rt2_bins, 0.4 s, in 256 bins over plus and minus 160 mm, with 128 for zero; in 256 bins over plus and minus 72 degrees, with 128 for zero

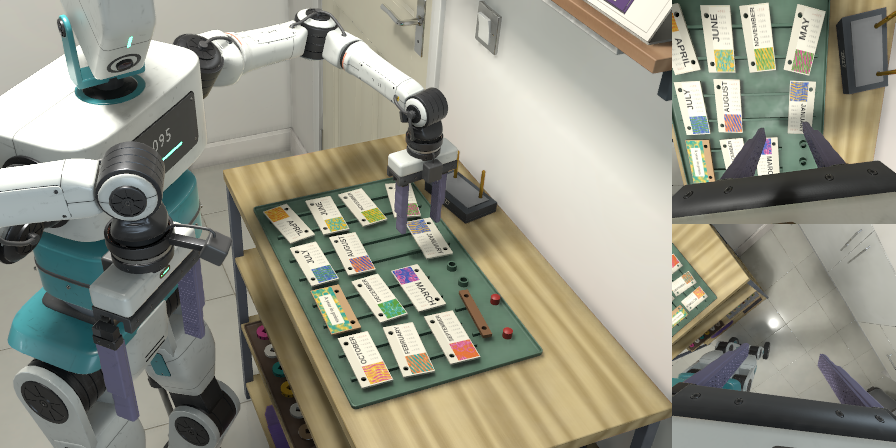R 372 -347 405, 0 0 -100, 0 -100 0, 128. L 422 427 92, 0 1 -100, 62 79 1, 68. Base. Camera 837 -897 1149, -32 72 -61, 91 41 0

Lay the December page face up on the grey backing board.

0 128 128 128 128 128 128 0 119 47 103 127 128 125 119 128 128 128
